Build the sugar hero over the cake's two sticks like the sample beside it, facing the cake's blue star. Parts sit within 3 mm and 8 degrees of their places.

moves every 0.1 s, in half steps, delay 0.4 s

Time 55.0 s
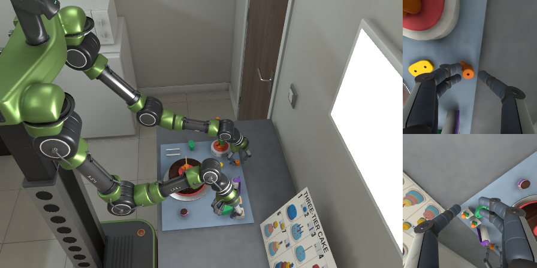C547 R523801431500600500410500544032t500475646i512524647m488524647e426773429 L543835525500600500600500508027t500523645i512478646m488479646e441758530

Lt500496500i500504500m500505500
Lt500496500i500504500m500505500
Lt500501500i500505500m500500499
Lt500499500i500501500m500502500
Lt500497499m500502499
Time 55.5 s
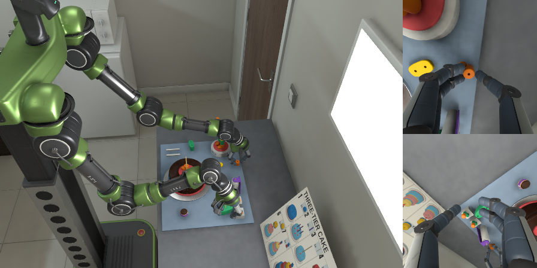C547 R523801431500600500410500544032t500475646i512524647m488524647e426773429 L543835525500600500600500508016t500517645i512484646m488485647e441758530

hold
Li500501499
hold
hold
L496476500
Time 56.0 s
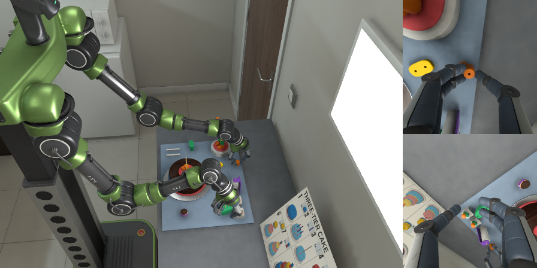C547 R523801431500600500410500544032t500475646i512524647m488524647e426773429 L543835525500600500600500508014t500517645i512485646m488486647e441758530

L494452500500498500500
L488420496500494500500
L480398491500490500500
L461386483500486500500
L445386474498484500500
L423398463500480500500
L404408454500478502500
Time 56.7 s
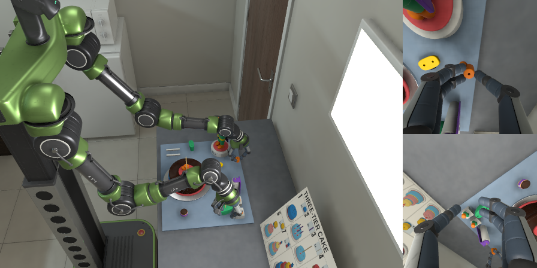C547 R523801431500600500410500544032t500475646i512524647m488524647e426773429 L542824524500600500599500510014t500516645i512485646m488486647e438761530

L388422446500476502500
L376430439500474502500
L369438437500472502500
L369440435500472502500
L369440435500474502500
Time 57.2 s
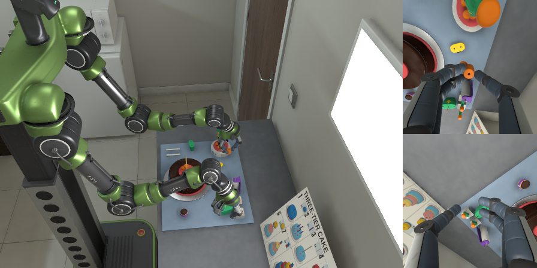C547 R523801431500600500410500544032t500475646i512524647m488524647e426773429 L525802516501600500597499525014t500516645i512485646m488486647e425768527

L369442435500476502500
L369452437500478502500
L378468441498480502500
L408502456498484502500
L445534472500490502500
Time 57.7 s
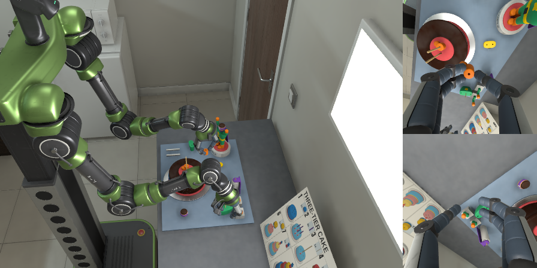C547 R523801431500600500410500544032t500475646i512524647m488524647e426773429 L498789502501600500590499543013t500516645i512485646m488486647e411773524

L474540489
L490526496500498502500
hold
hold
hold
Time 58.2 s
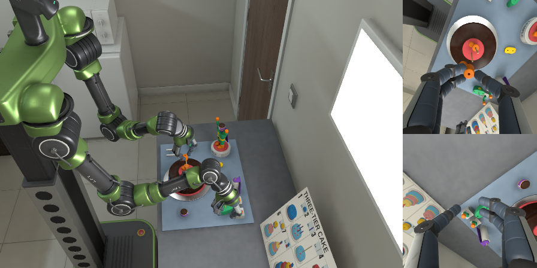C547 R523800431500600500410500544032t500475646i512524647m488524647e426773429 L480789493501600500585499552013t500516645i512485646m488486647e401776524

hold
hold
L504504512
L511508522500498500500
L511510522
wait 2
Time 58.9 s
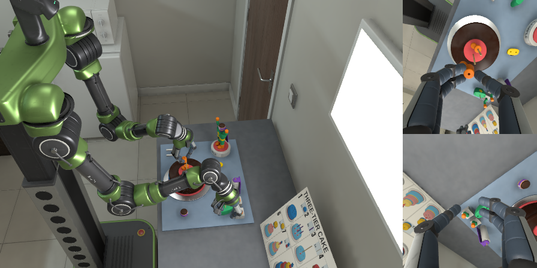C547 R523801431500600500410500544032t500475646i512524647m488524647e426773429 L480791493500600500585500553013t500516645i512485646m488486647e401776524

hold
L496498500
hold
hold
L498506502
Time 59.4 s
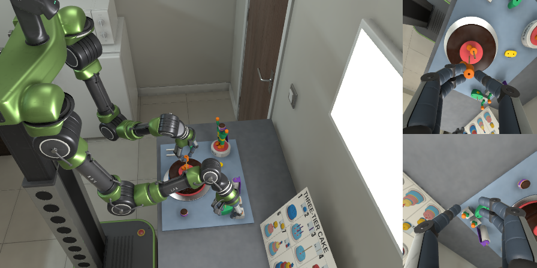C547 R523801431500600500410500544032t500475646i512524647m488524647e426773429 L482792496500600500584500554013t500516645i512485646m488486647e401776525

L498512502498500500500
L498520502
L498524500
L496536500
L496548500
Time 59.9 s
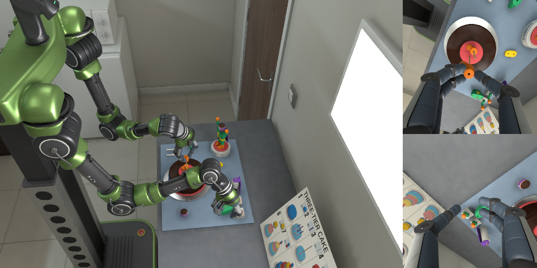C547 R523801431500600500410500544032t500475646i512524647m488524647e426773429 L482793496500600499584500554013t500516645i512485646m488486647e400776525

L496558500
L498562500
L498564500
L498560500
L498550500
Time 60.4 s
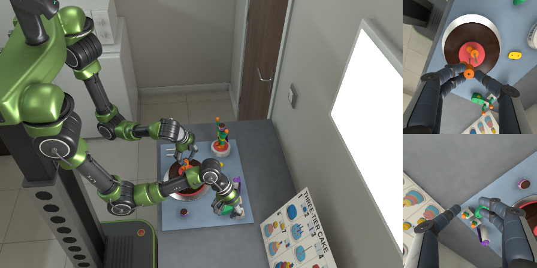C547 R523801431500600500410500544032t500475646i512524647m488524647e426773429 L482802496500600499584501554013t500516645i512485646m488486647e397777527

L498536500
L498520500
hold
hold
hold
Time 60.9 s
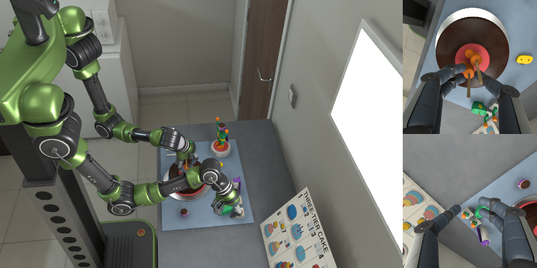C547 R523801431500600500410500544032t500475646i512524647m488524647e426773429 L482814496500600499584501554013t500516645i512485646m488486646e394777529

Lm500501500
Lt500499500
Lt500501500i500499500m500499500
Lt500502500i500497500m500498500
Lt500504500i500496500m500496500
Lt500505500i500495500m500495500
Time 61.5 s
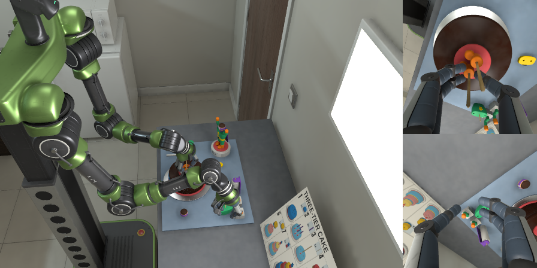C547 R523801431500600500410500544032t500475646i512524647m488524647e426773429 L482815496500600499584501554013t500516645i512485646m488486647e394777529

Lt500506500i500494500m500492500
Lt500505500i500495500
hold
hold
hold
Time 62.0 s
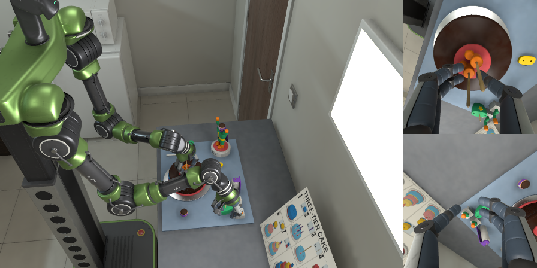C547 R523801431500600500410500544032t500475646i512524647m488524647e426773429 L482815496500600499584501554024t500522645i512480646m488481647e394777529

hold
L496478502t500504500i500496500m500496500
L496452502502502500500
L498412502504506500500
L498386506506510502500i500498500m500498500
L499378532510512502500
L502392564512516502500
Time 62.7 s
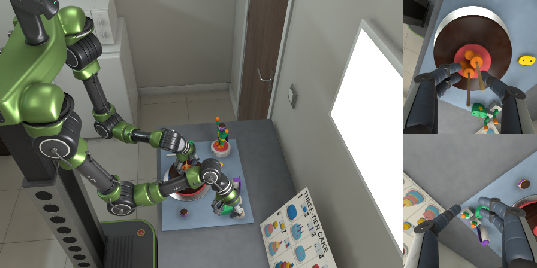C547 R523801431500600500410500544032t500475646i512524647m488524647e426773429 L482813496500600499584501554035t500527645i512475646m488475647e394777529

L504450598514518499500
L505508622516520499500
L503558632516520499500
L503578632516520499500
L501586630516520497500
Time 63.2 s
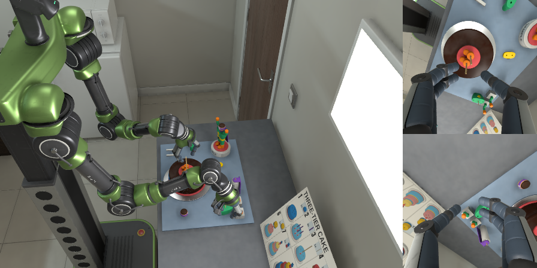C547 R523801431500600501410500544032t500475646i512524647m488524647e426773429 L482791503500600505589498546039t500529645i512472646m488472647e399777527

L503588628516520497500
L503588624514518495500
L503588618512516496500
L501584590508512496500
L500576558506508498500
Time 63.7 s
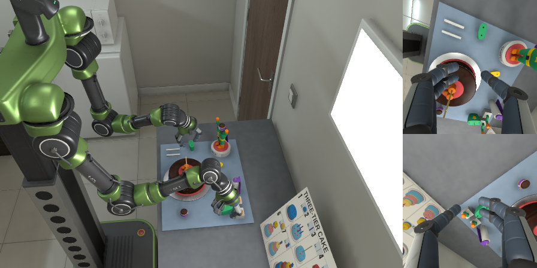C547 R523800431500600500410500544032t500475646i512524647m488524647e426773429 L484803531501599516595494532039t500529645i512472646m488472647e385778535

L499550526
hold
hold
hold
L498500500
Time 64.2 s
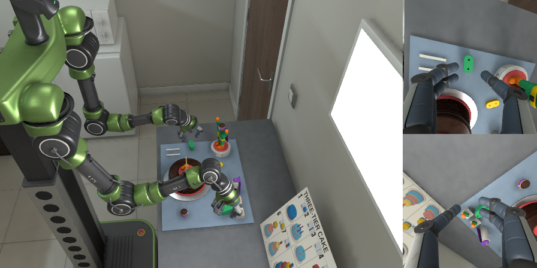C547 R523800431500600500410500544032t500475646i512524647m488524647e426773429 L485821551505597522597490522039t500529645i512472646m488472647e379778535

L498500500
L498512500500498498500
L498536498500494498500
L498552496
L500556498500496500500
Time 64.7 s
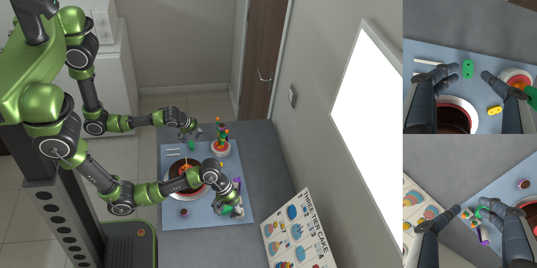C547 R523801431500600500410500544032t500475646i512524647m488524647e426773429 L484823552505597523597490521039t500529645i512472646m488472647e378778535

L500542498
L500524500
hold
hold
hold
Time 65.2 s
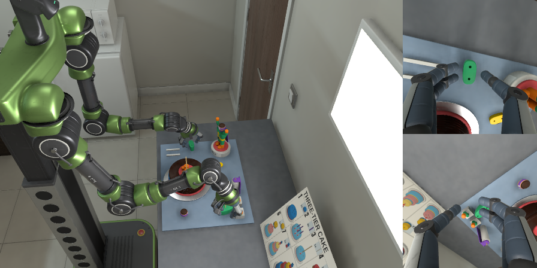C547 R523801431500600500410500544032t500475646i512524647m488524647e426773429 L485832551505597523596490524039t500529645i512472646m488472647e379778535

Lt500496500i500504500m500505500
Lt500495500i500505500
Lt500495500m500505500
Lt500495500i500505500m500506500
Lt500495500i500505500m500505500
Lt500495500i500505500m500506500
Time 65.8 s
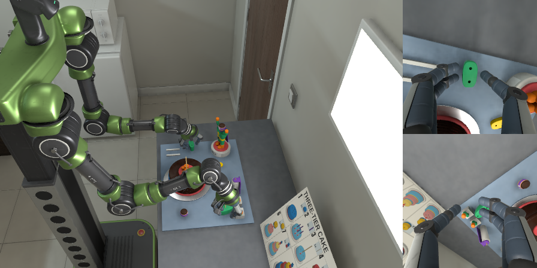C547 R523801431500600500410500544032t500475646i512524647m488524647e426773429 L485834551505597523596490524034t500526645i512475646m488475647e379778535

Lt500495500i500505500m500506500
Lt500499500i500501500m500501500
Lt500498499m500502499
hold
Lt500496499i500502499m500504499
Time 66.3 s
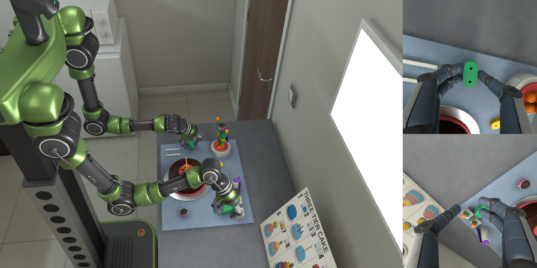C547 R523801431500600500410500544032t500475646i512524647m488524647e426773429 L485833551505597523596490524022t500520646i512481647m488481648e379778535

Li500503499
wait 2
L498476498
L498450494
L497418476500502500500
L498398452500504500500
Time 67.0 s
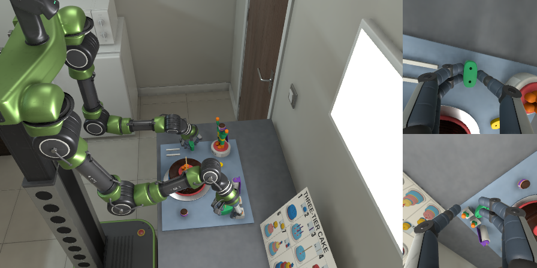C547 R523801431500600500410500544032t500475646i512524647m488524647e426773429 L485834551505597523596490524021t500519646i512481646m488482647e379778535

L497390420500508500500
L496392396498508500500
L495396382498510500500
L497396378498510500500
L497398376498510500500
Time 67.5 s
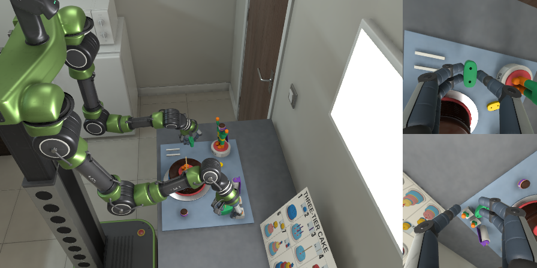C547 R523800431500600500410500544032t500475646i512524647m488524647e426773429 L485817544506597523597489522020t500519646i512481646m488482647e379778535

L497398376498510500500
L495398376498510500500
L495404378500510500500
L495430376500510500500
L495464382498508502500
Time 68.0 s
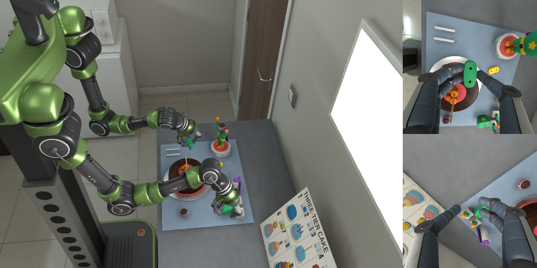C547 R523801431500600500410500544032t500475646i512524647m488524647e426773429 L485795519508597522598489515020t500519646i512481646m488482647e390778533

L497512414498506502500
L498544454
L497544484
L496526498498502500500
hold
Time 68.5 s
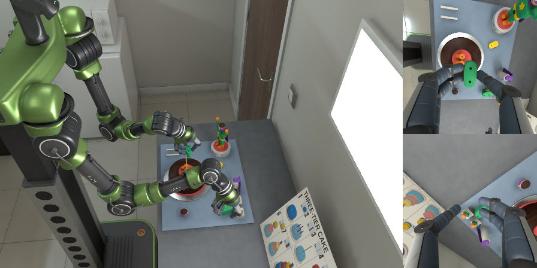C547 R523801431500600500410500544032t500475646i512524647m488524647e426773429 L484783493509597521599489508020t500519646i512481646m488482647e402776522

hold
hold
L491500518
L485502535
L480508545502500498500
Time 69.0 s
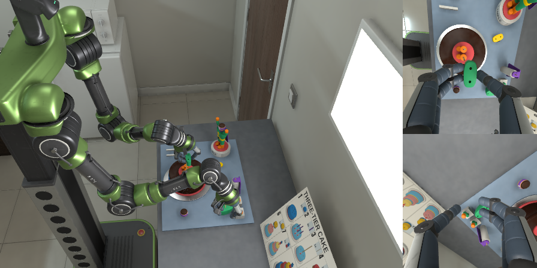C547 R523801431500600500410500544032t500475646i512524647m488524647e426773429 L484789491509598520599490507020t500519646i512481646m488482647e400776523

L482510541
L487508527
L493504514
hold
L498500500
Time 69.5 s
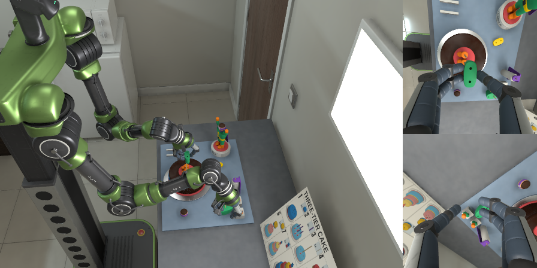C547 R523801431500600500410500544032t500475646i512524647m488524647e426773429 L482790497509597521599489507020t500519646i512481646m488482647e395777527

hold
hold
L496500500500502502500
L496502500
L496506500
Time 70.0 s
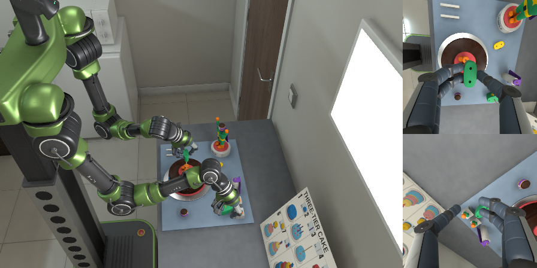C547 R523801431500600500410500544032t500475646i512524647m488524647e426773429 L481791499509597521599489507020t500519646i512481646m488482647e394777528

L498512500
L498518500
L498522502
L496534502
L496546502
L496556500
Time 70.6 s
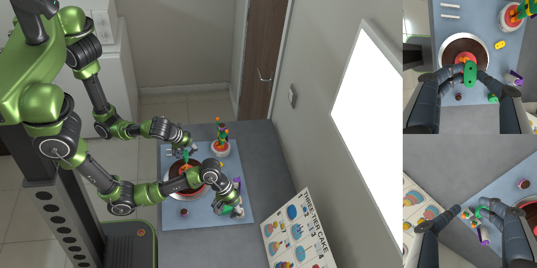C547 R523801431500600500410500544032t500475646i512524647m488524647e426773429 L481792499509597521599490506020t500519646i512481646m488482647e394777529

L496558500
L498548500
L498536500
hold
L496508500
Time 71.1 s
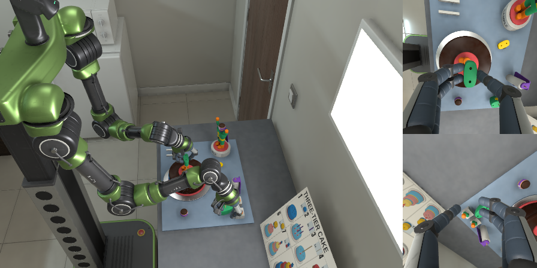C547 R523801431500600500410500544032t500475646i512524647m488524647e426773429 L481801499509597521599490506020t500519646i512482646m488482647e390778531

hold
hold
hold
Lt500499499i500501500m500501499
Lt500501500i500499500m500499500
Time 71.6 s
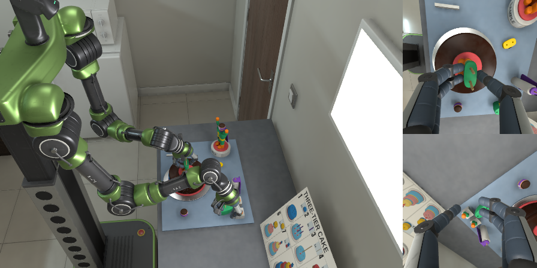C547 R523801431500600500410500544032t500475646i512524647m488524647e426773429 L481807499509597521599490506020t500519646i512482646m488482647e389778532

Lt500501500i500498500m500498500
Lt500503500i500497500m500497500
Lt500504500i500496500m500496500
Lt500507500i500492500m500491500
Li500494500m500493500
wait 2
L498500502
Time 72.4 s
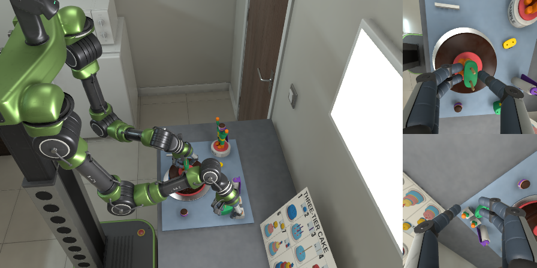C547 R523801431500600500410500544032t500475646i512524647m488524647e426773429 L481807499509597521599490506030t500525646i512477646m488477647e389778532

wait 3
L498476502500496500500t500503500i500497500m500497500
L496454508500486500500
L495430524498460500500
L490422542496434502500
L490426552494414500500
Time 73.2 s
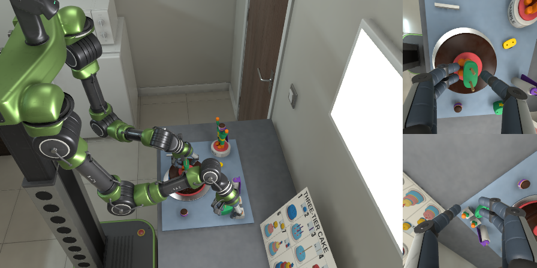C547 R523801431500600500410500544032t500475646i512524647m488524647e426773429 L481807499509597521599490507039t500529646i512473646m488472647e389778532

L496438558494406500500
L518462555492404496500
L546488550488404492500
L582518541483408485500
L609540534479410477500
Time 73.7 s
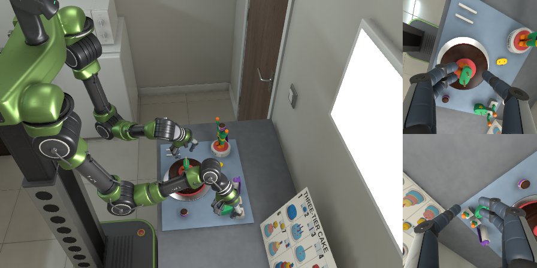C547 R523801431500600500410500544032t500475646i512524647m488524647e426773429 L479792507499598519586491551044t500531646i512470646m488470647e398777527

L625556527477412473500
L629562525477412473500
L619566525479414479500
L605566524483418485500
L583570521488426492500
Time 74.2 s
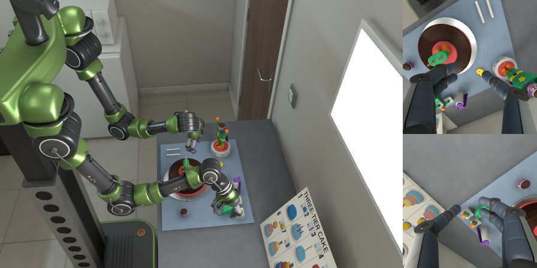C547 R523801431500600500410500544032t500475646i512524647m488524647e426773429 L497796515501600505532495594044t500531646i512470646m488470647e415772524

L561572518490434498500
L533578515494442506500
L508578512498448512500
L488576508503460516500
L478566507503470516500
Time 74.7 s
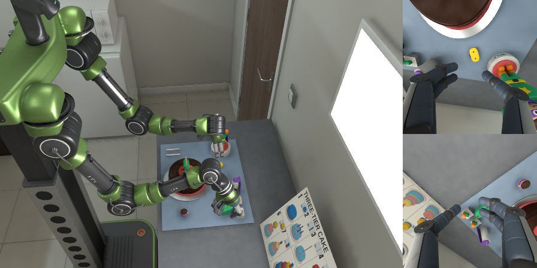C547 R523801431500600500410500544032t500475646i512524647m488524647e426773429 L520812520511599497474506596044t500531646i512470646m488470647e434763523

L480544503502484512500
L486520503
hold
hold
hold
